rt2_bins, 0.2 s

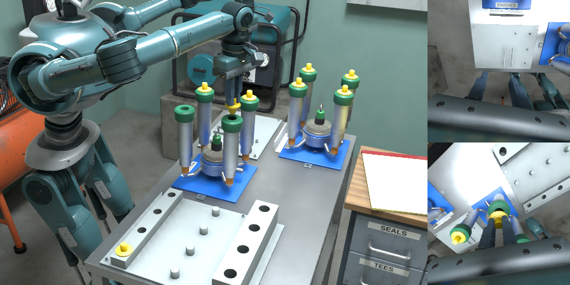R 509 -131 291, 0 1 -100, -53 -85 0, 14. L 479 271 272, 1 -1 -100, -40 -92 0, 42. Base. Camera 650 -1209 783, -15 86 -49, 98 18 2

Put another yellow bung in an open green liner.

0 129 128 121 128 128 128 254 128 128 128 128 128 128 157 128 128 128
